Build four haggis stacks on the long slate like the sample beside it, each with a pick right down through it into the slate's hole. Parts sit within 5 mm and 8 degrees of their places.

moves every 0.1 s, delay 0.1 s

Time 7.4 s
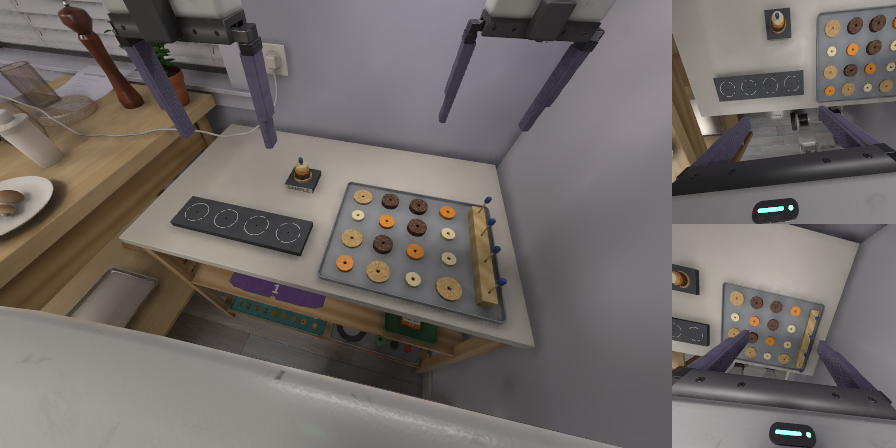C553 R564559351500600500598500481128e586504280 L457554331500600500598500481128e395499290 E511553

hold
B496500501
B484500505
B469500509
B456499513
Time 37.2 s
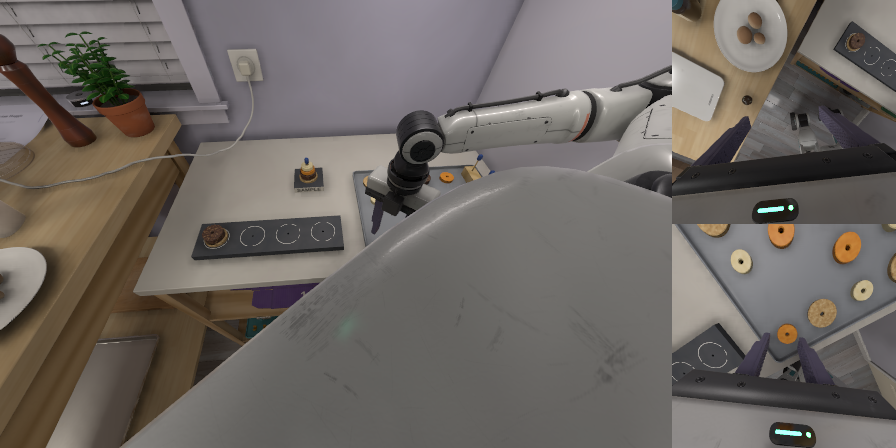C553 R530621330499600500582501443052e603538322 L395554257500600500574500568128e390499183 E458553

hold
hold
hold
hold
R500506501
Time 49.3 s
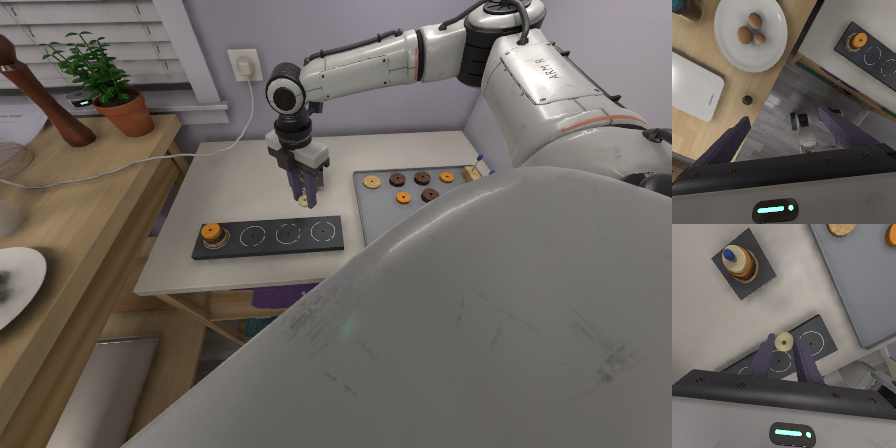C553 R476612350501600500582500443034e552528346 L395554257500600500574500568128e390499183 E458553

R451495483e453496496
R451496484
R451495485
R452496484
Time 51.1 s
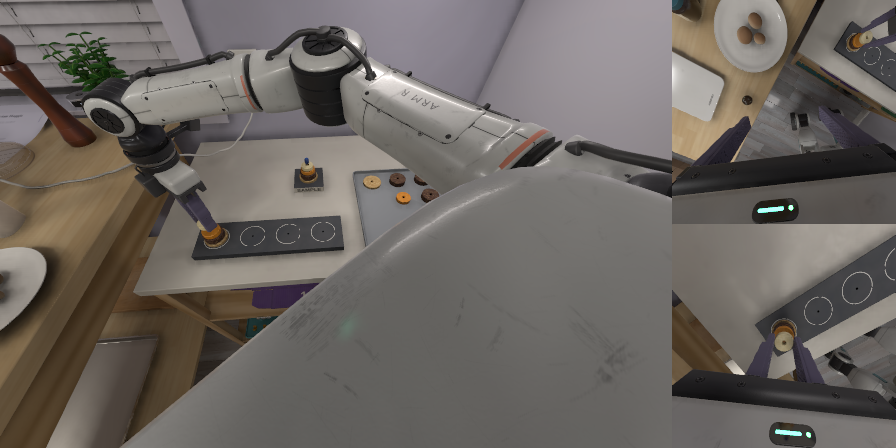C553 R423610332500600500582500443034e497532328 L395554257500600500574500568128e390499183 E458553

R500509500
R500510500
R500508500
R500506500
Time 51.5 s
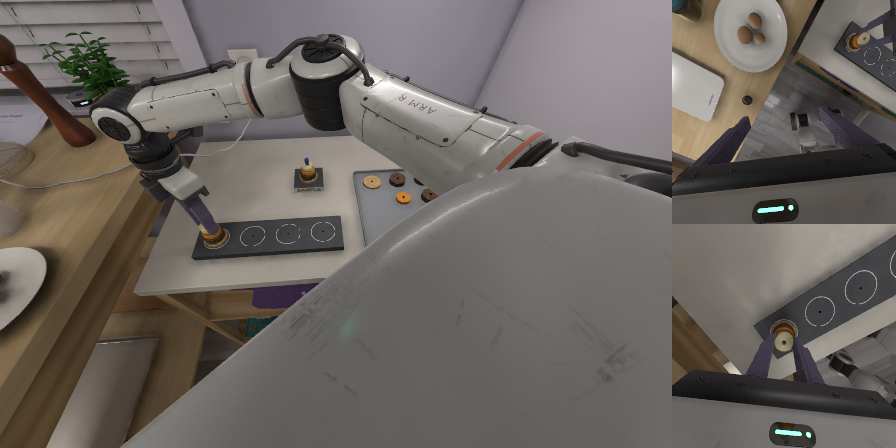C553 R423614332500600500582500443034e497533328 L395554257500600500574500568128e390499183 E458553

R500504500500500500509
hold
hold
hold
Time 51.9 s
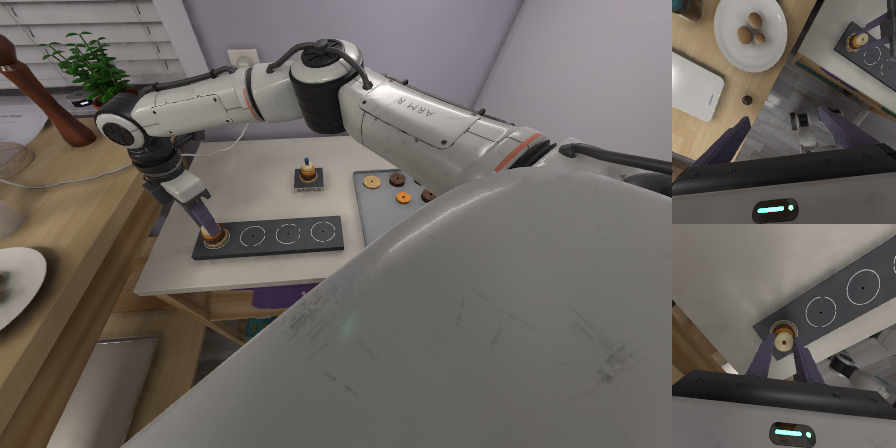C553 R423615332500600500582500443034e497535328 L395554257500600500574500568128e390499183 E458553

hold
hold
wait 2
R500489500
R503479501
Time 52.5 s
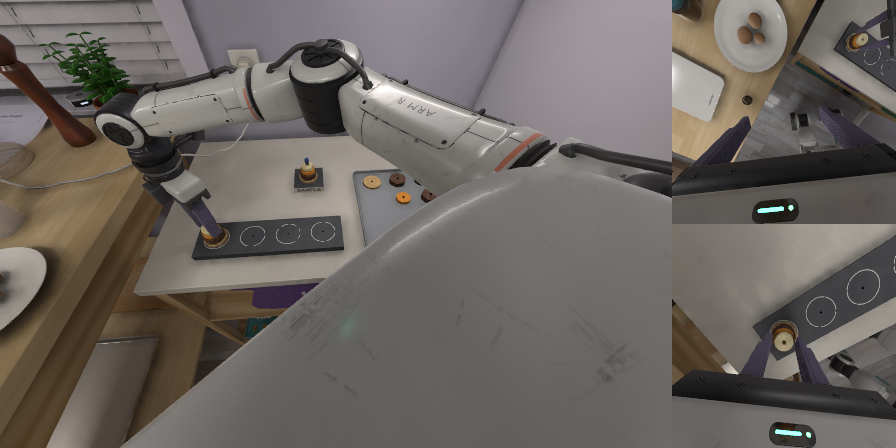C553 R423615332500600500582500443043e497534328 L395554257500600500574500568128e390499183 E458553

R518477503e519481513
R535480505500500500482
R546485506
R551491506
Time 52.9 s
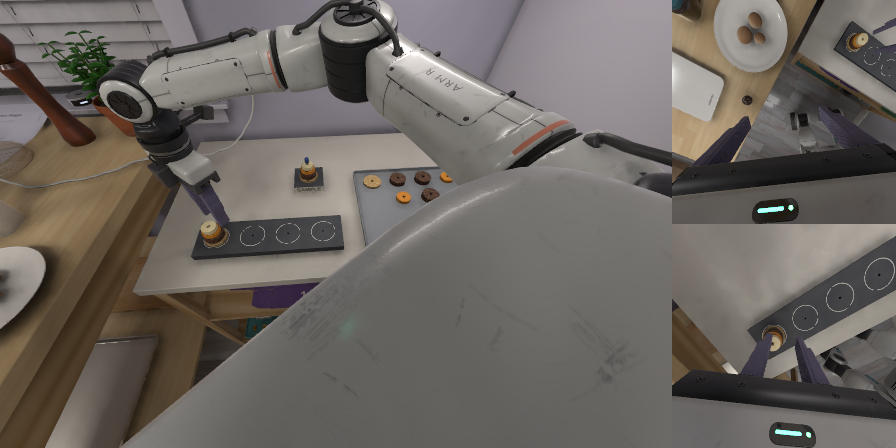C553 R433604333499600501582501443043e505527333 L395554257500600500574500568128e390499183 E458553

R553496506
R554499506e550494516
R554500507e551495512
R554500506e551498508
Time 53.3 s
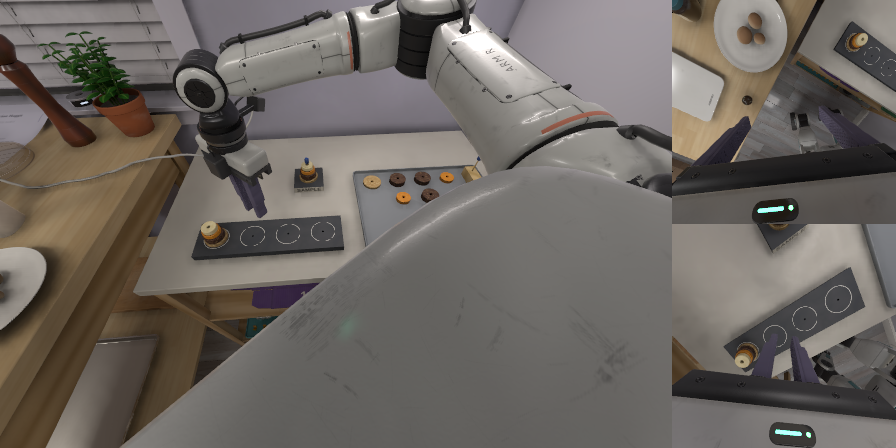C553 R456603336499600501582501443025e528524343 L395554257500600500574500568128e390499183 E458553

R554500506e551500504
R553499507e551500500
R553499507
R553500506
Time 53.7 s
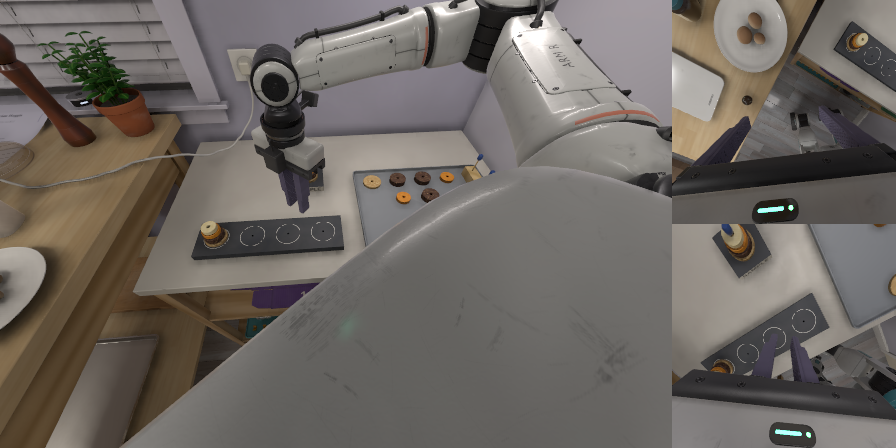C553 R480602339499600501582501443025e552523345 L395554257500600500574500568128e390499183 E458553

R553499507
R553499507
R553499506
R552499506
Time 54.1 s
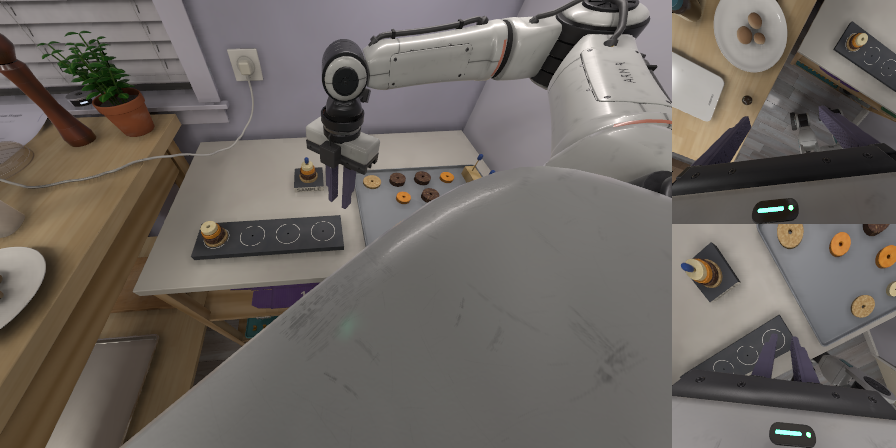C553 R504602342499600500582501443025e576527340 L395554257500600500574500568128e390499183 E458553

R552499507
R552499507
R553499506
R553499506
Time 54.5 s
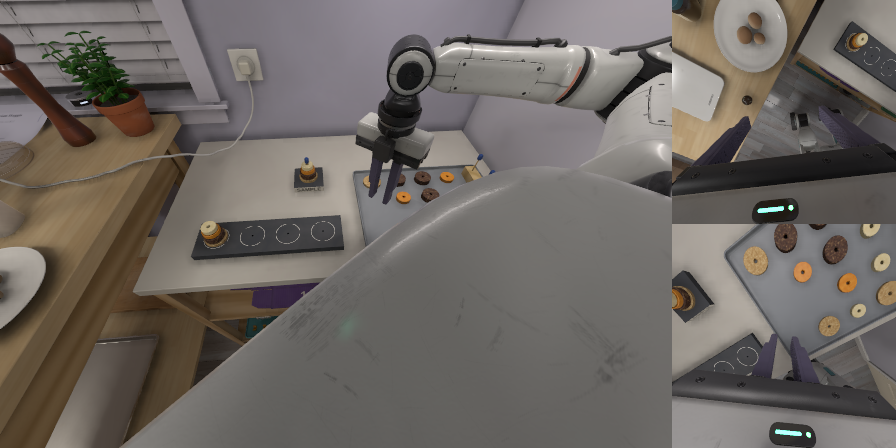C553 R527601345499600500582501443025e598534328 L395554257500600500574500568128e390499183 E458553

R552499507
R552499507e526519462
R552499507e521519463
R552500507e517515465
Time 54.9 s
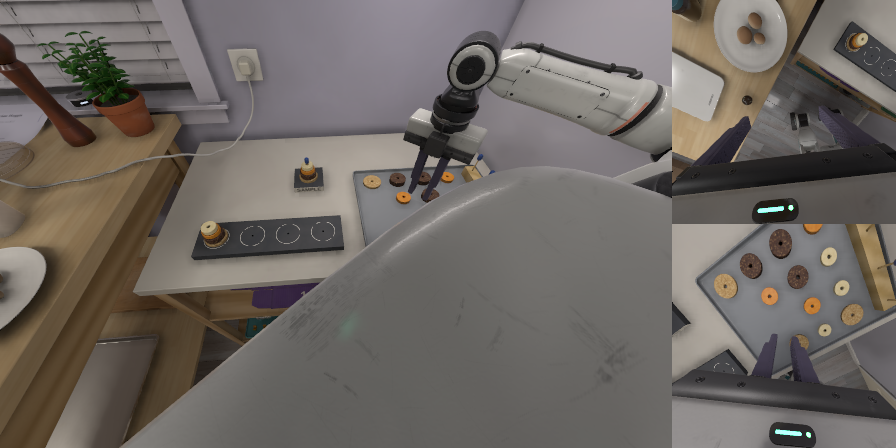C553 R550601348499600500582501443025e613542310 L395554257500600500574500568128e390499183 E458553

R553500507
R552499507e512502470
R552499507e509496475
R553499507e509492475
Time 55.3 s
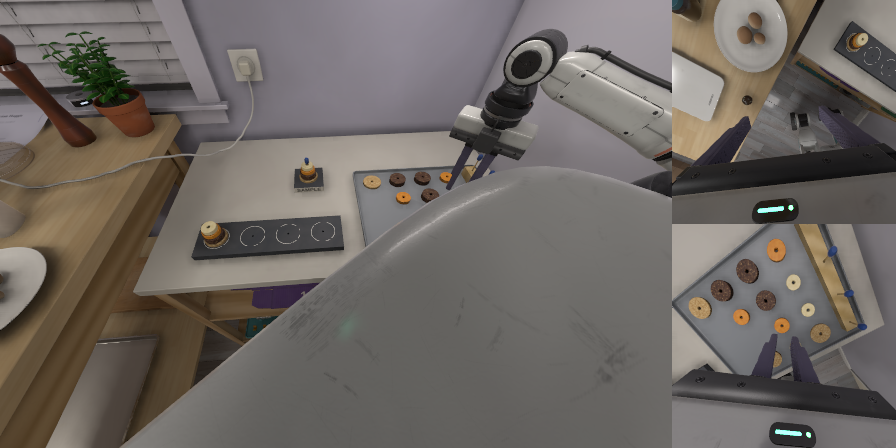C553 R574601352499600500582501443025e619547295 L395554257500600500574500568128e390499183 E458553

R553500507e507493478
R551501507
R546502506
R539504505
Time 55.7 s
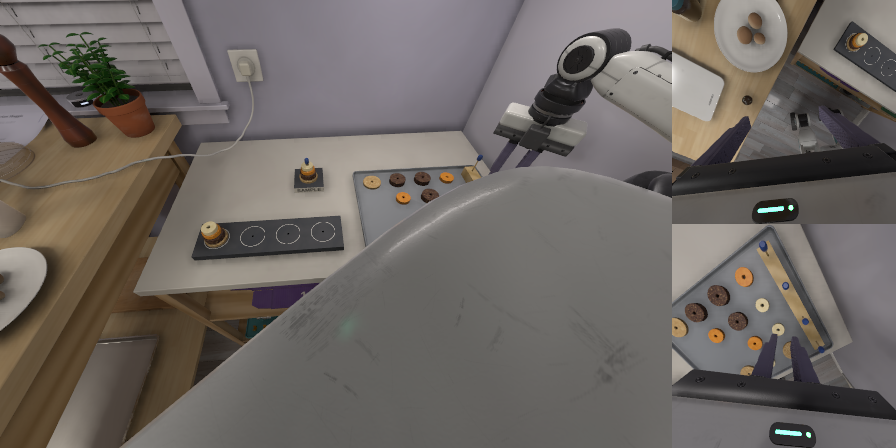C553 R597601355499600500582501443025e622545285 L395554257500600500574500568128e390499183 E458553

R528506503
R516507502
R507504502
hold
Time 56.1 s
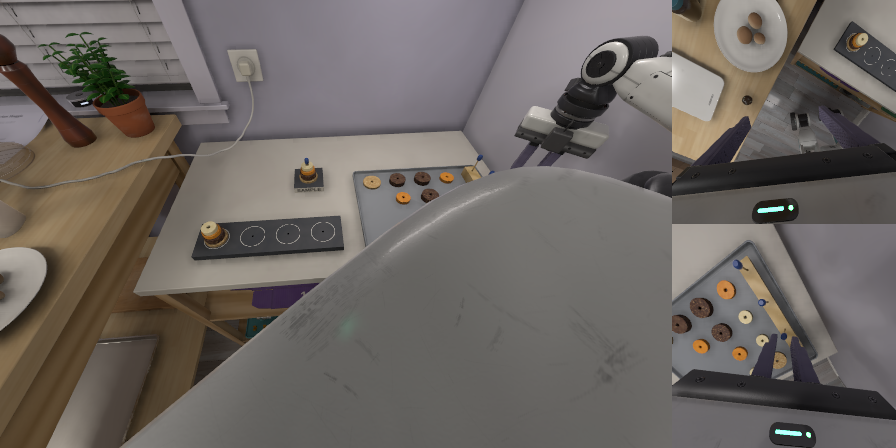C553 R607604356499600500582501443025e623544283 L395554257500600500574500568128e390499183 E458553

R500500500
hold
hold
R500507500
R501513500e499505501
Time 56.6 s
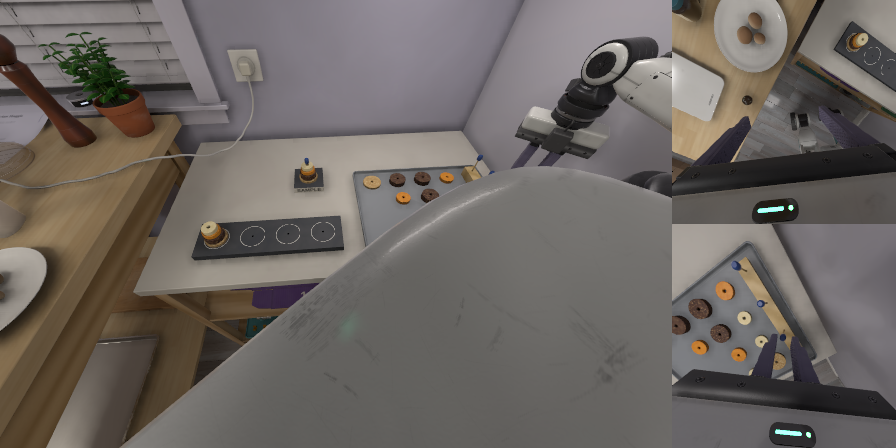C553 R608604356500600500582500443025e623544283 L395554257500600500574500568128e390499183 E458553

R501514500
R500513500
R500511500
R500507500
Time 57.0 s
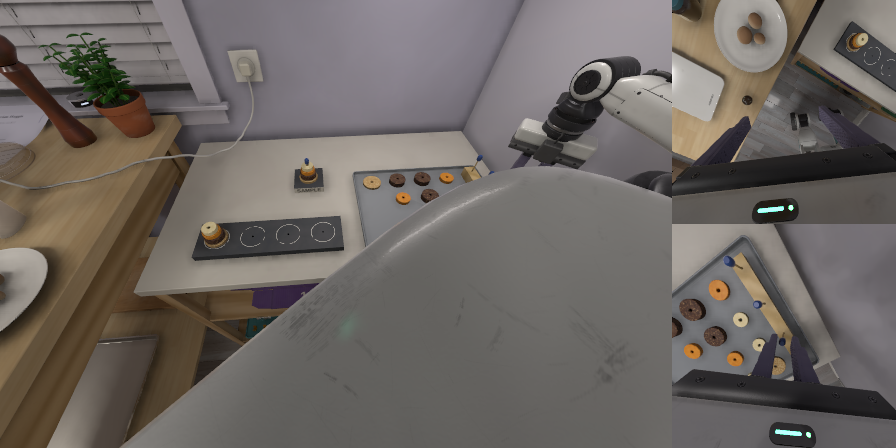C553 R608611356500600500582500443025e623546282 L395555257500600500574500568128e390499183 E458553

hold
hold
R500500500500500500482
hold
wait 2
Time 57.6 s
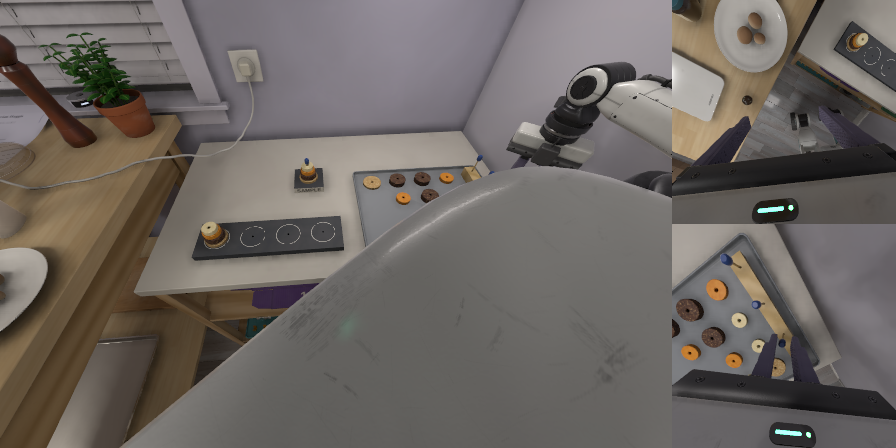C553 R608612356500600500582500443025e623546282 L395555257500600500574500568128e390499183 E458553

hold
hold
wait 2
R500490500500500500504
R499478500
